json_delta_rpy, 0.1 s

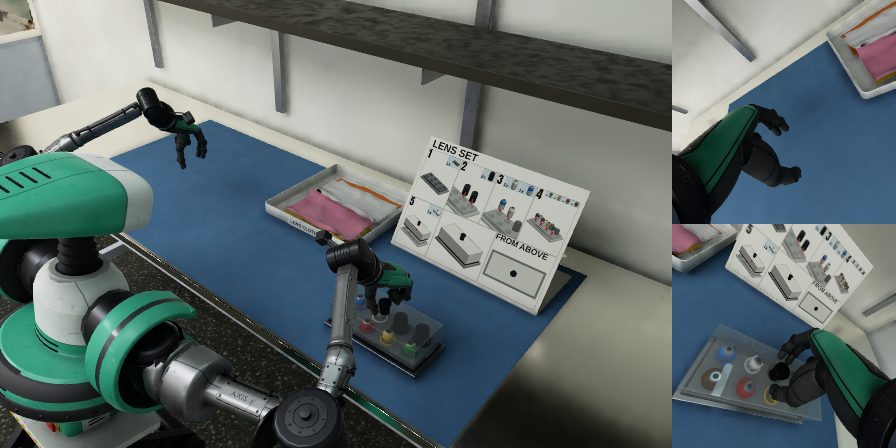R 508 -343 99, 6 0 -100, 98 -17 6, 40, tips 15 20 125, 24 75 125, 6 74 125, -10 40 66, -22 39 59. L 566 379 171, -1 1 -100, -97 -26 1, 59, tips 15 -10 125, 24 -83 126, 6 -84 125, -10 -40 66, -21 -39 60. Base. Camera -241 -873 906, 62 55 -55, 66 -75 0

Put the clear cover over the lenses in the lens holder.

{"right": {"position": {"x": 0.1, "y": 0.0, "z": 6.0}, "grip": 0.43}}
